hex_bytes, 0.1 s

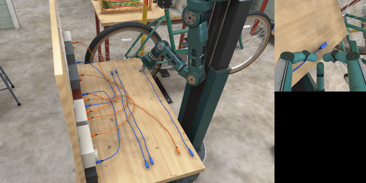R 94 890 1259, -17 83 53, 68 -30 67, 15, tips 0 -16 136, 14 8 136, -14 8 137. Base. Camera 938, 3 66 75, 100 -5 0

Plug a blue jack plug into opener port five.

7EC805801800800800E52800800800800800800800800800800800800
